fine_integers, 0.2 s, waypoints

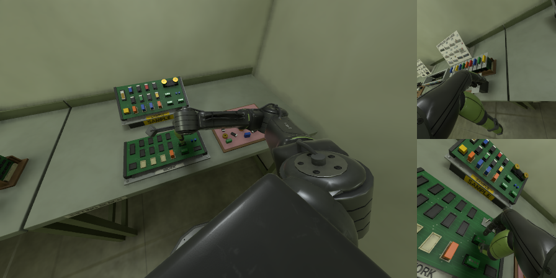R 463 -178 55, 3 2 -100, 96 -29 2, 9, tips 15 29 124, 15 62 126, 7 45 63, -10 43 55, -22 42 51. L 438 380 262, -1 -1 -100, -98 -20 1, 96, tips 15 12 123, 21 -106 124, 4 -106 125, -13 -107 122, -28 -104 102. Base. Head -36 51. Camera 83 -44 525, 51 -38 -77, -59 -80 0
46272,-17778,5490,-25240,-18697,-497,915,1477,2920,12427,1532,6200,12573,675,4471,6262,-1010,4317,5549,-2173,4167,5065,43759,38020,26245,24268,-19832,-19,9600,1504,1197,12309,2110,-10564,12424,399,-10618,12530,-1254,-10692,12153,-2814,-10436,10223,0,0,0,-6369,8841

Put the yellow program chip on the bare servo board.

45486,-21075,7289,-25222,-18716,-441,2033,1477,2005,12428,1493,7261,12573,674,4371,6662,-1010,4117,5949,-2173,4067,5365,43803,38061,26203,24201,-19915,2,9600,1501,1196,12309,2112,-10564,12424,399,-10618,12530,-1257,-10692,12154,-2816,-10436,10223,-23,-9,-2,-6362,8840
